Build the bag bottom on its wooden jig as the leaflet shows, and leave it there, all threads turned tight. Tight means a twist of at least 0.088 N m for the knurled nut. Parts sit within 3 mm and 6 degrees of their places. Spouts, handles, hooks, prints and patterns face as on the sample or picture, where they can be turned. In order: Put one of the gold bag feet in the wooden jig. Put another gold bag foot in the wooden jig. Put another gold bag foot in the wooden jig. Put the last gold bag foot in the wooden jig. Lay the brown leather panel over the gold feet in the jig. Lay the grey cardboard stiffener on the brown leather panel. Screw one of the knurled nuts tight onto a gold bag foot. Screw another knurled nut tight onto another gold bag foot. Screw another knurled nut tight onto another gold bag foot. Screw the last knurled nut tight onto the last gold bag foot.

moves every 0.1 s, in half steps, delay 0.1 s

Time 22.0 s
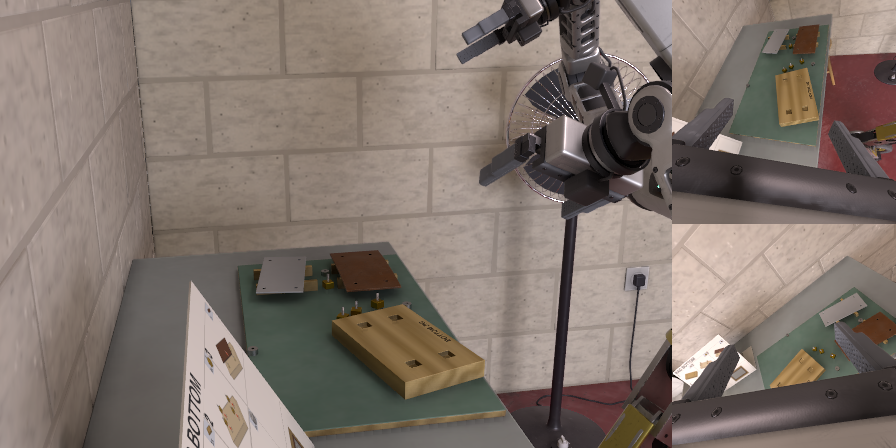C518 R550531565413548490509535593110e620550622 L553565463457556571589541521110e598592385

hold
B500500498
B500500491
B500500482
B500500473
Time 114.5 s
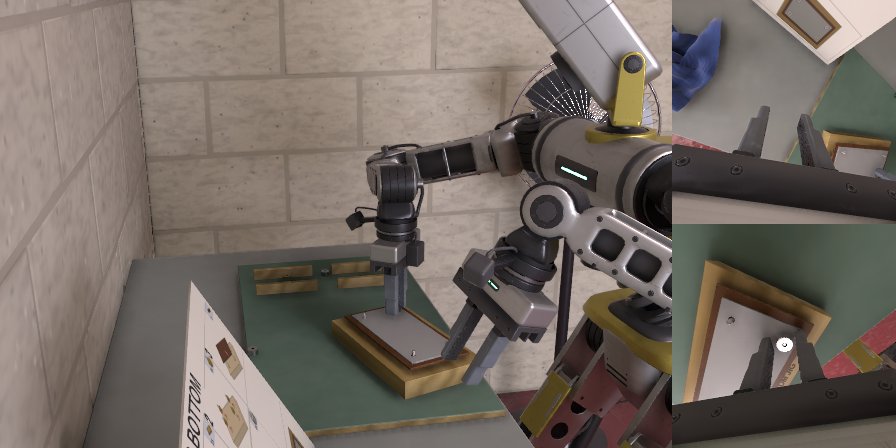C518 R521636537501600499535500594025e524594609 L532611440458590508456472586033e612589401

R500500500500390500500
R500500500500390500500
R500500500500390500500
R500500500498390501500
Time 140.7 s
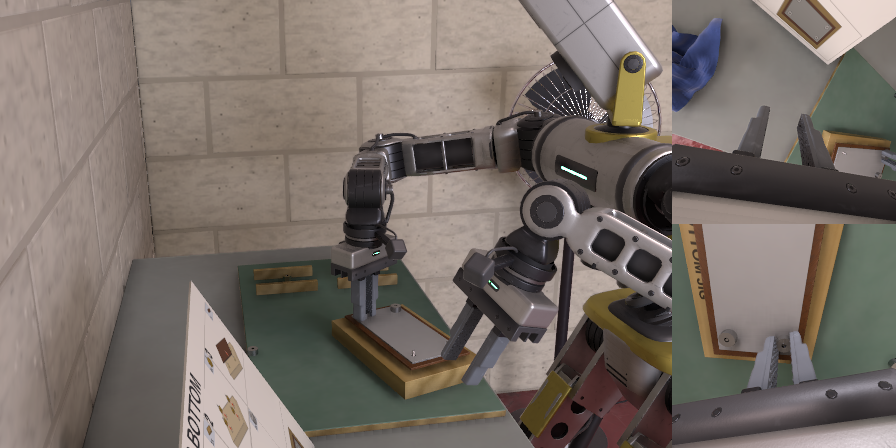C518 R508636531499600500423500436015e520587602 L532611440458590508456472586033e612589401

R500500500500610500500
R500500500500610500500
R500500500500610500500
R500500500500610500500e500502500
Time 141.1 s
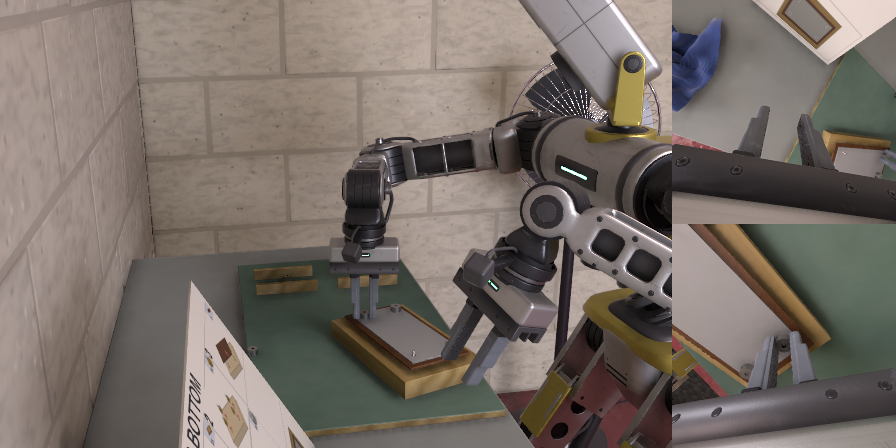C518 R508636531500600501401500514015e520589601 L532611440458590508456472586033e612589401

R500500500500610500500
R500500500500610500500
R500500500500610500500
R500500500500612500500
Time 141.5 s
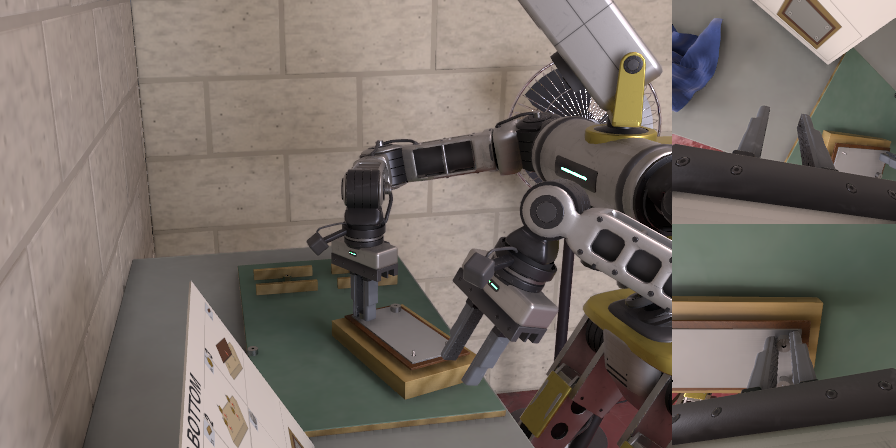C518 R508636531500600500443500582015e520590601 L532611440458590508456472586033e612589401

R500500500500612500500
R500500500500610500500
R500500500500610500500
R500500500500610500500
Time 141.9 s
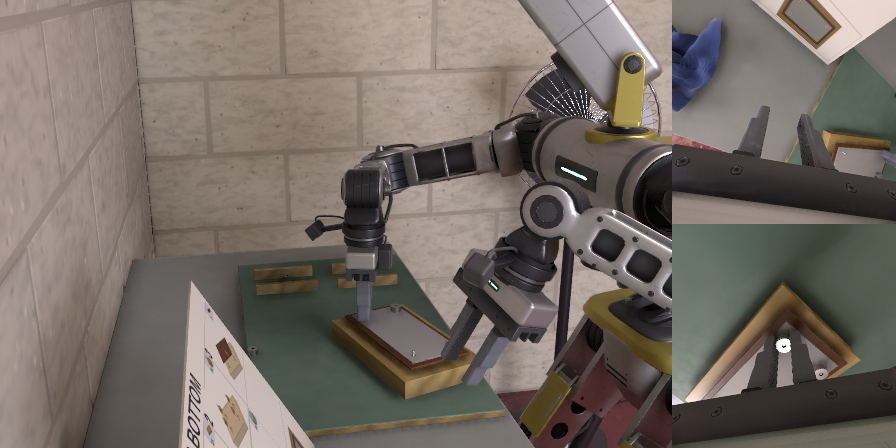C518 R508636531500600500524500597015e521592601 L532611440458590508456472586033e612589401

R500500500500610500500
R500500500500610500500
R500500500500610500500
R500500500500602500510
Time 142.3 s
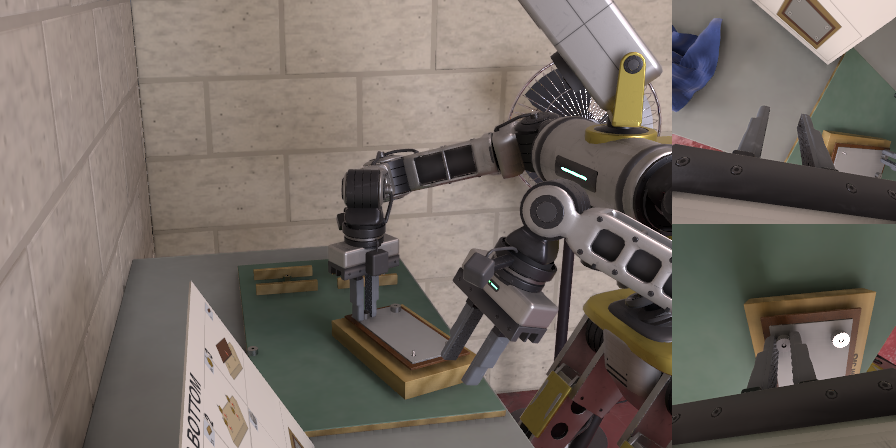C518 R508636531500600499588500548015e521595601 L532611440458590508456472586033e612589401

R500500500500564500500
hold
R500500500500504500500
hold
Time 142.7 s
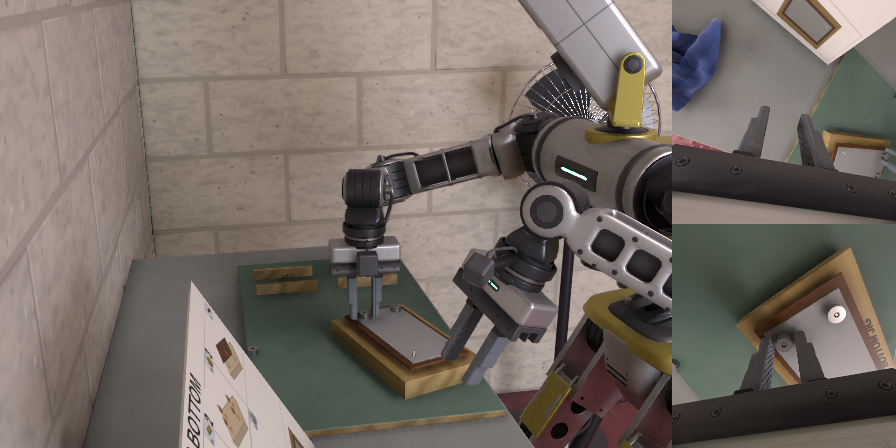C518 R508636531500600499599500511025e522597600 L532611440458590508456472586033e612589401

hold
R500500500500452500500
R500500500500406500500
R500500500500392500500
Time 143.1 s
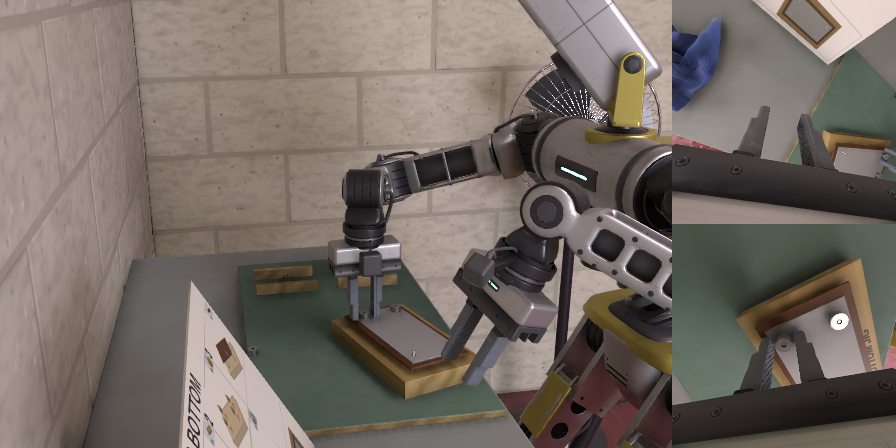C518 R508636531500600499594500534025e522597600 L532611440458590508456472586033e612589401

R500500500502390499500
R500500500500390500500
R500500500500390500500
R500500500500390500500
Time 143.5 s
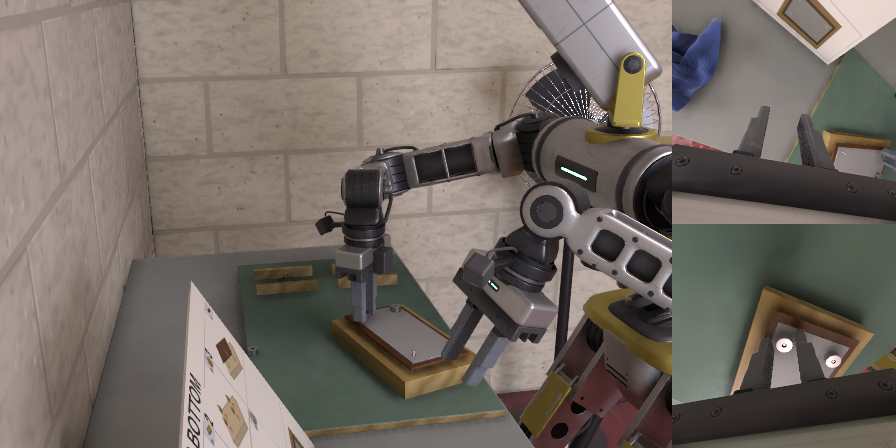C518 R508636531500600500538500592025e521594601 L532611440458590508456472586033e612589401

R500500500500390500500
R500500500500390500500
R500498500500390500500
R500500500500390500500
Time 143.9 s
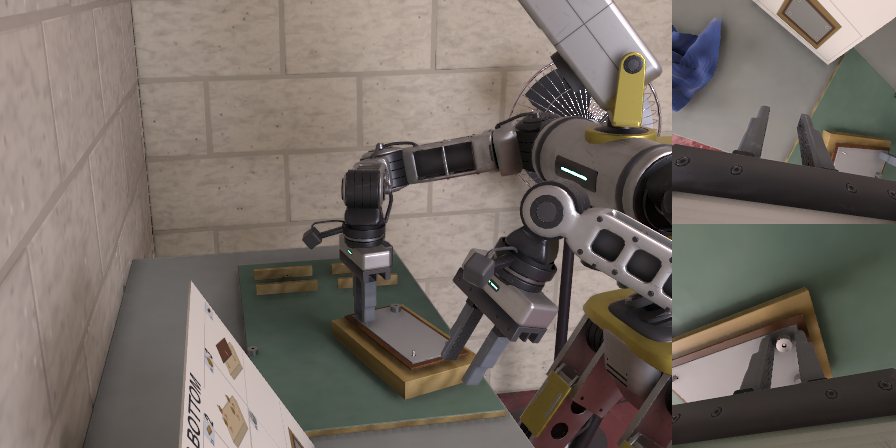C518 R508636531500600500457500590025e520591601 L532611440458590508456472586033e612589401

R500500500500390500500
R500500500500388500500
R500500500500388500500
R498500501500390500500
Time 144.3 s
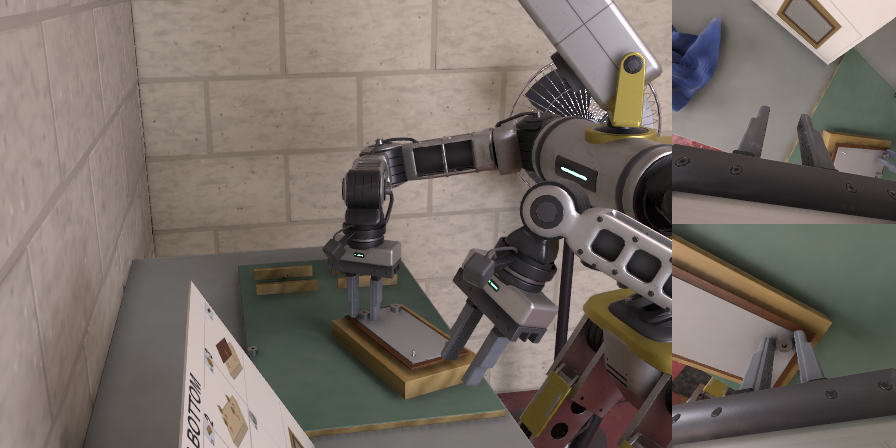C518 R508636531500600501404500528025e520589601 L532611440458590508456472586033e612589401

R498500501500390500500
R500500500500390500500
R500500500500390500500
R500500500500390500500
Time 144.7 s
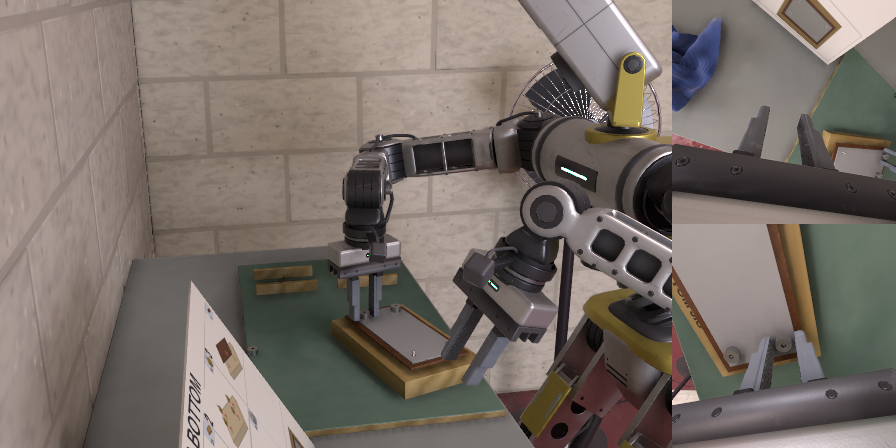C518 R508636531499600500414500448025e520587602 L532611440458590508456472586033e612589401

R500500500500390500500
R502500499500390500500
R502500499502390499500
R500500500502390499500
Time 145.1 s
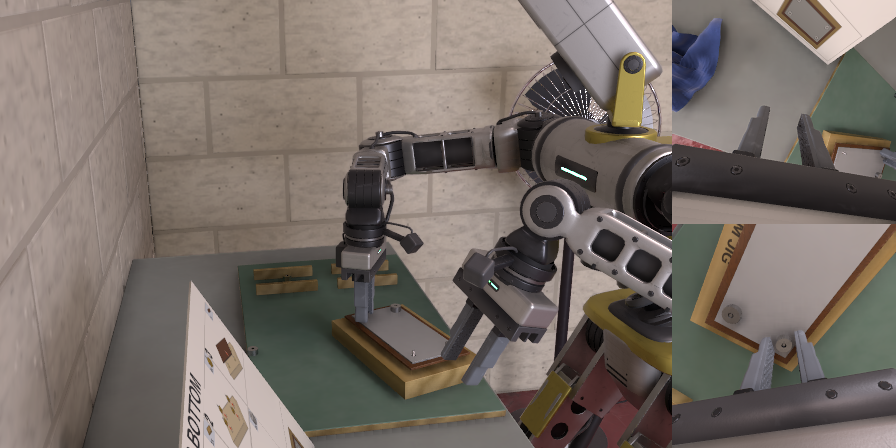C518 R508636531499600500481500402025e520586602 L532611440458590508456472586033e612589401

R500500500500390500500
R498500501500390500500
R500500500500390500500
R500500500500390500500
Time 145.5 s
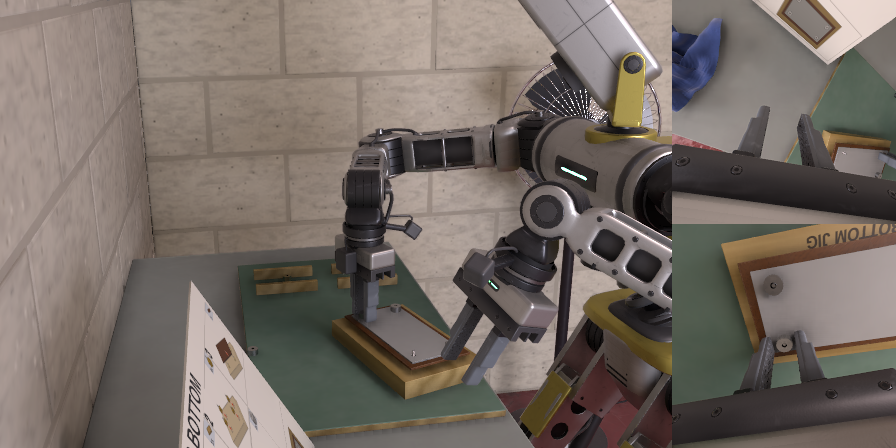C518 R508636531500600500551500414025e519584602 L532611440458590508456472586033e612589401

R500500500500396500500
R500500500500436500500
R500500500500478500500
hold
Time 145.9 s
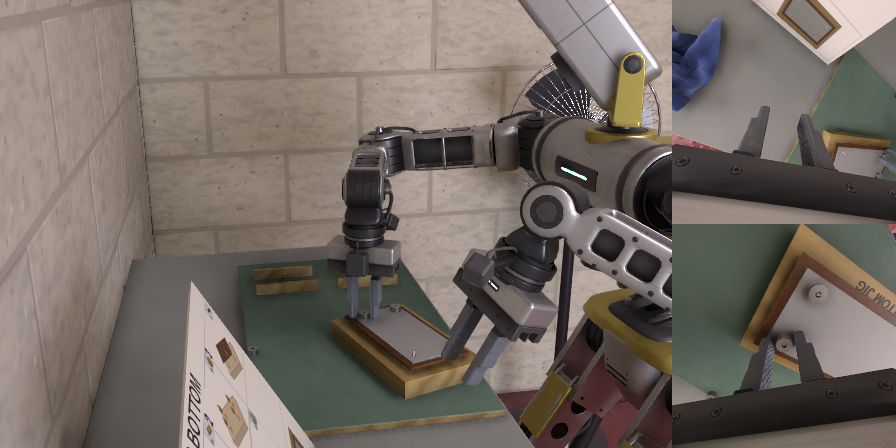C518 R508636531500600499594500466025e519583602 L532611440458590508456472586033e612589401

R500498500500500500475
hold
hold
hold
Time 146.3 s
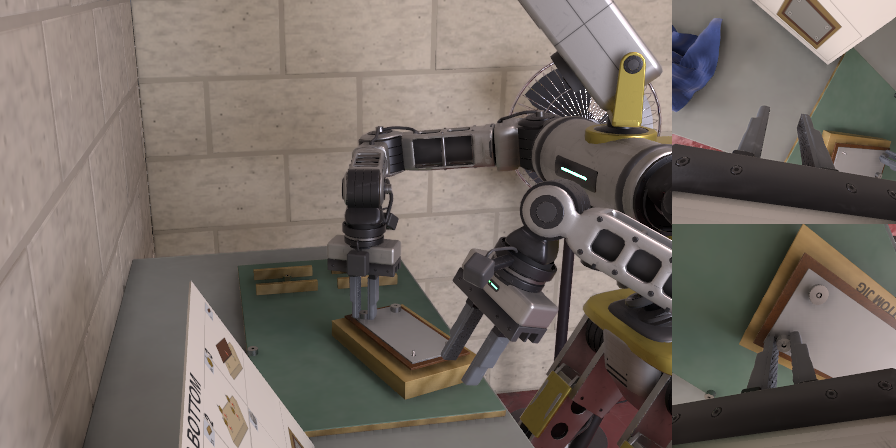C518 R508636531500600499595500468015e519583602 L532611440458590508456472586033e612589401

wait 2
R500500500500546500500
R500500500500594500500
R500500500500610500500
R500500500500610500500e500498500
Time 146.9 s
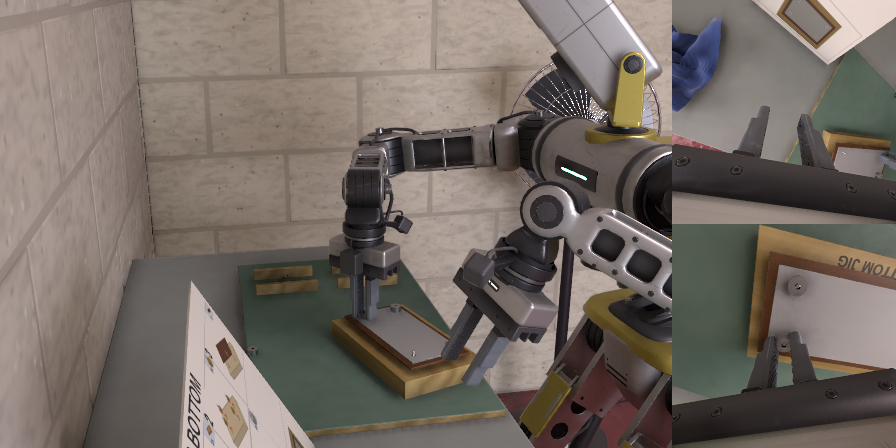C518 R508636531500600500571500430015e519584602 L532611440458590508456472586033e612589401

R500500500500610500500
R500500500500610500500
R500500500500610500500
R500500500500610500500
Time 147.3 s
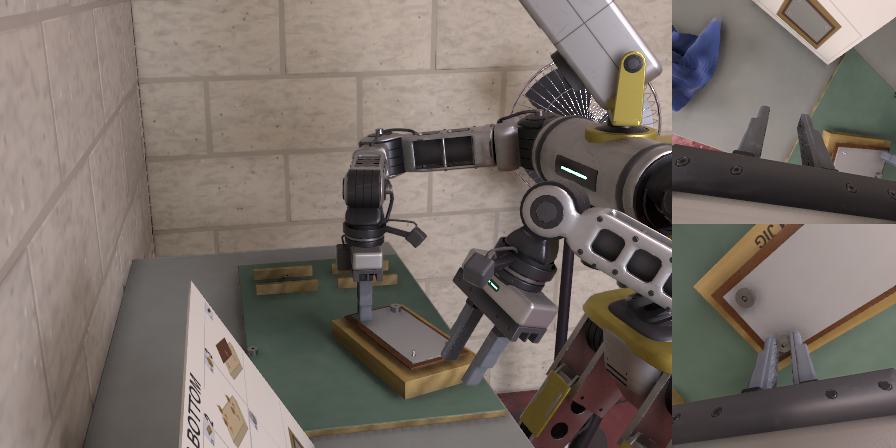C518 R508636531500600500506500400015e519584602 L532611440458590508456472586033e612589401

R500500500500610500500
R500500500500610500500
R500500500500610500500
R500500500500610500500
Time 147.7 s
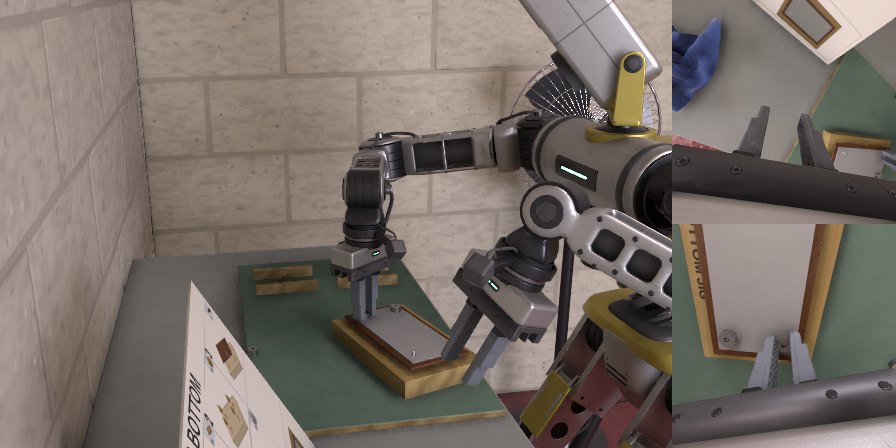C518 R508636531500600500423500436015e520586602 L532611440458590508456472586033e612589401

R500500500500610500500
R500500500500610500500
R500500500500610500500
R500500500500610500500
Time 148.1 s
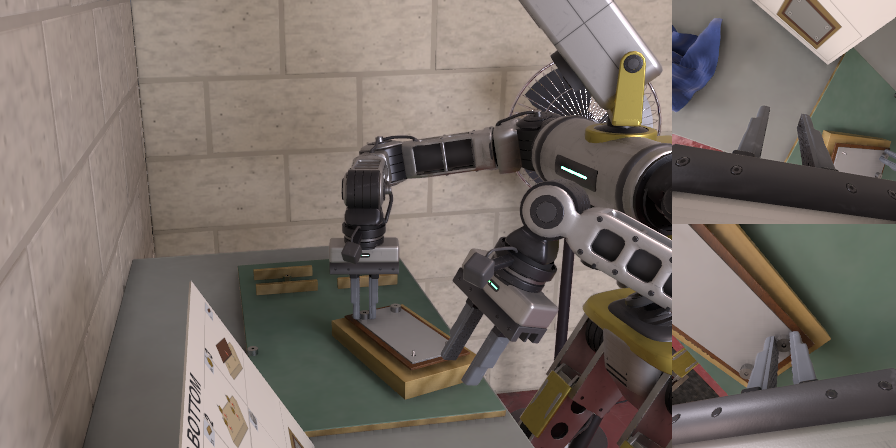C518 R508636531500600500400500503015e520588601 L532611440458590508456472586033e612589401

R500500500501612502500
R500500500501612502500
R500500500500610500500
R500500500500610500500
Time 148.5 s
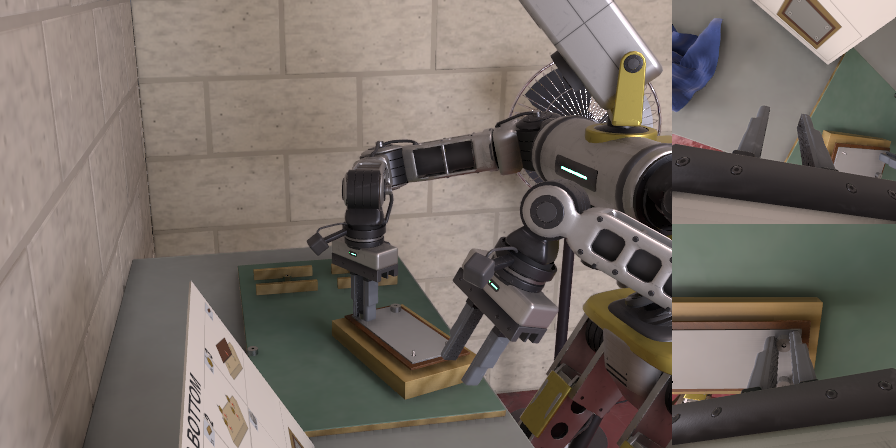C518 R508636531500600501444499583015e520590601 L532611440458590508456472586033e612589401

R500500500500610500500
R500500500500610500500
R500500500500610500500
R500500500500610500500
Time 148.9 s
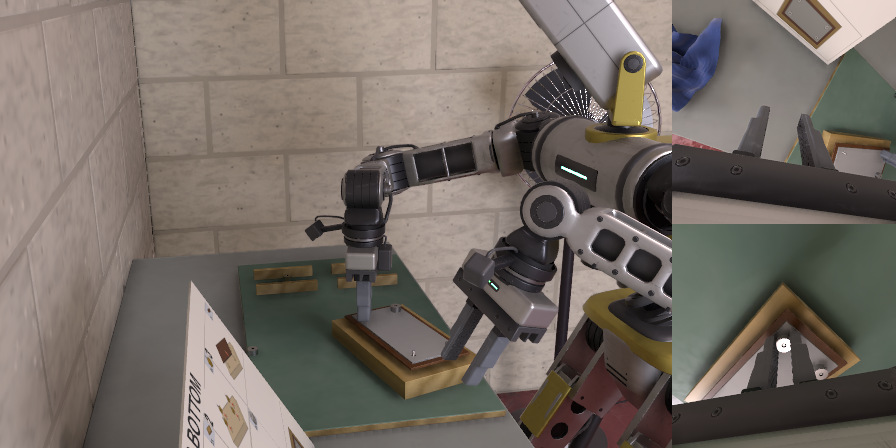C518 R508636531500600500524500597015e521593601 L532611440458590508456472586033e612589401

R500500500500610500500
R500500500500610500500
R500500500500610500500
R500500500500602500510
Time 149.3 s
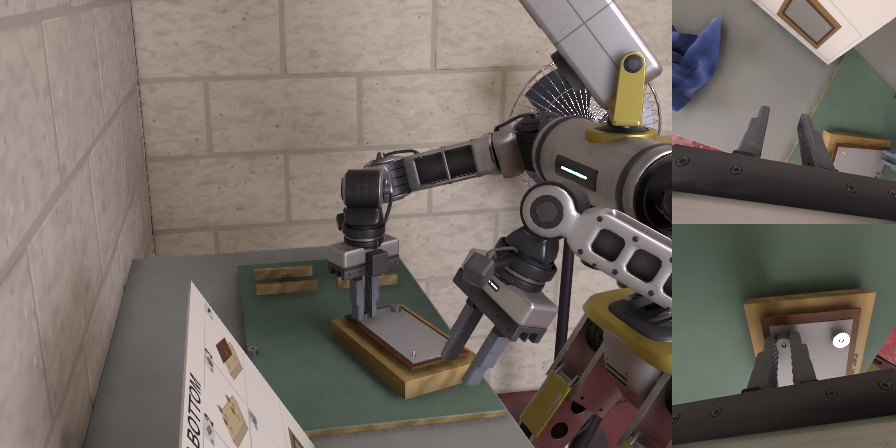C518 R508636531500600500588500548015e522596600 L532611440458590508456472586033e612589401

R500500500500564500500e500500500
R500500500500524500500
hold
hold
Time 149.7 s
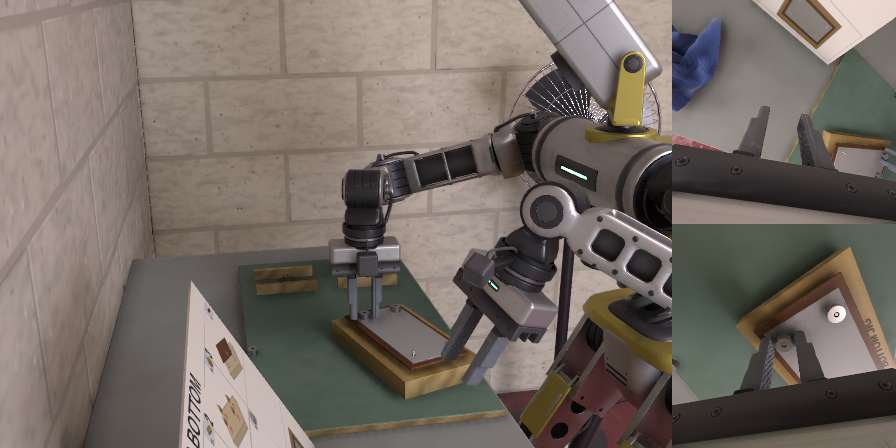C518 R508636531500600500599500510025e522597600 L532611440458590508456472586033e612589401

hold
R500500500500452500500
R500500500500406500500
R500500500500392500500
R500500500500390500500
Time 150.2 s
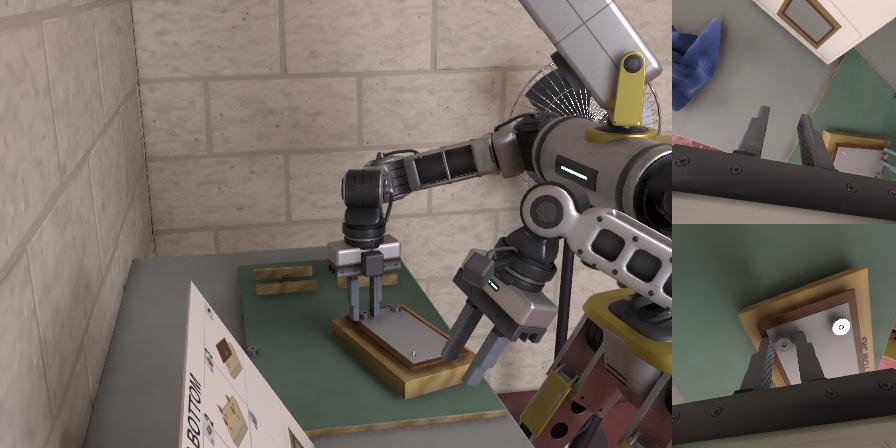C518 R508636531500600500594500534025e521595600 L532611440458590508456472586033e612589401

R500500500500390500500
R500500500500390500500
R500500500500390500500
R500500500500390500500
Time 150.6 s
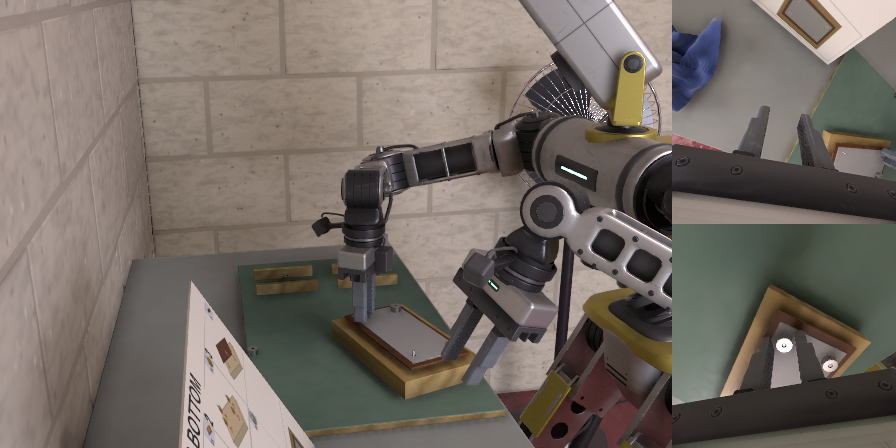C518 R508636531500600500529500596025e521593601 L532611440458590508456472586033e612589401

R500498500500390500500
R500500500500390500500
R500500500500390500500
R500500500500390500500
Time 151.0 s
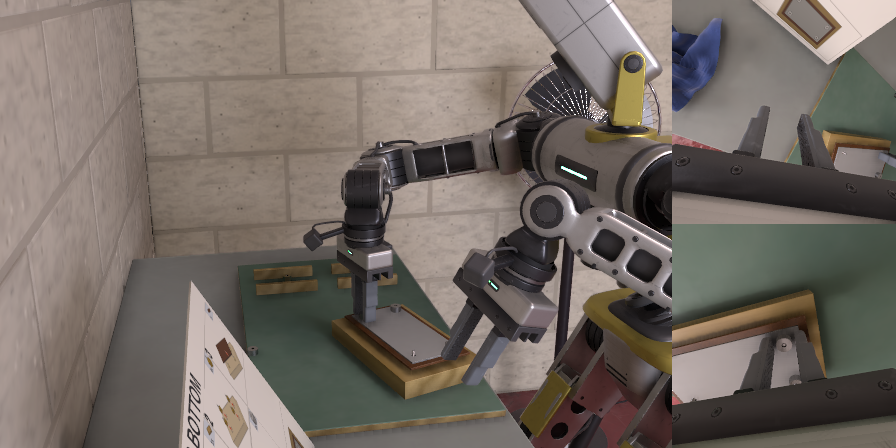C518 R508636531500600500448500586025e520590601 L532611440458590508456472586033e612589401

R500500500500388500500
R500500500500388500500
R500500500500390500500
R500500500500390500500
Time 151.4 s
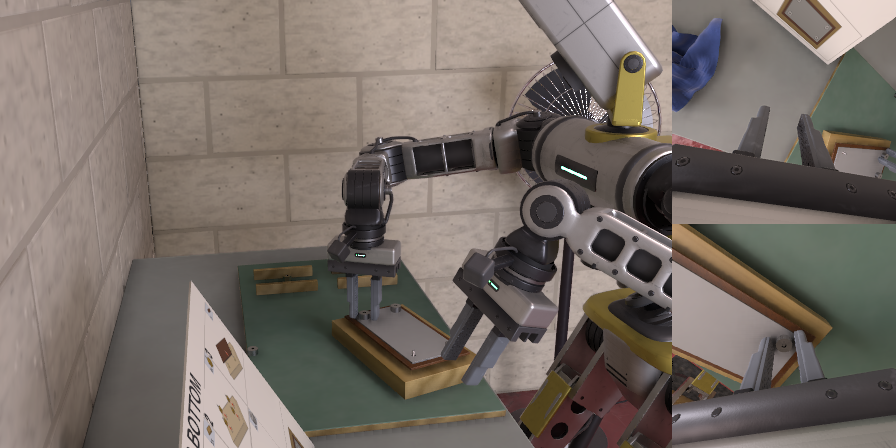C518 R508636531500600501402500518025e520588601 L532611440458590508456472586033e612589401

R500500500500390500500
R500500500500390500500
R500500500500390500500
R500500500500390500500
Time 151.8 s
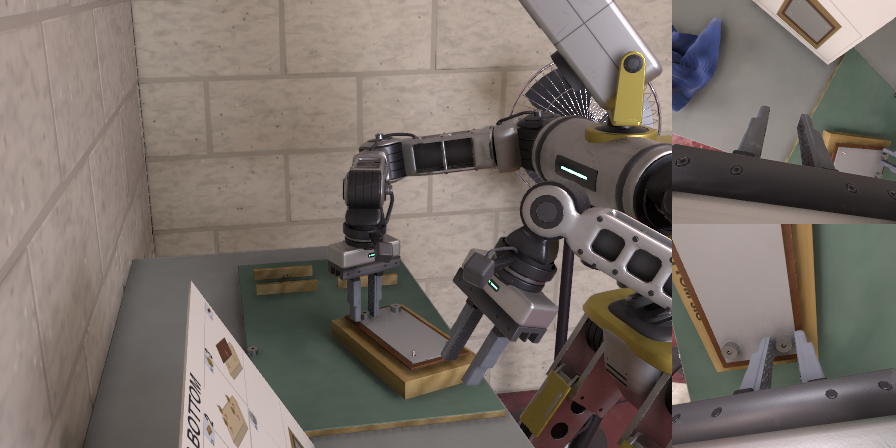C518 R508636531499600500420500440025e520586602 L532611440458590508456472586033e612589401

R500500500500390500500
R500500500500390500500
R500500500500390500500
R500500500500390500500
